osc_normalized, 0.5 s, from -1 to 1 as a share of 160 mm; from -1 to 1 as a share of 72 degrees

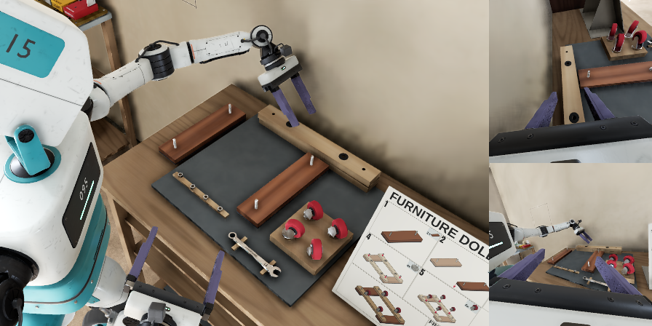R 353 -68 255, 15 99 -7, 94 -16 -29, 128. L 615 494 118, 52 -44 -73, -65 -76 0, 68. Base. Camera 485 -612 1076, -2 69 -73, 100 4 1

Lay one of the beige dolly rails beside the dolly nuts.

[0.000, 0.000, 0.000, 0.000, 0.000, 0.000, -1.00, 0.156, -0.135, -0.120, 0.000, 0.000, 0.000, -0.06, 0.000, 0.000, 0.000]
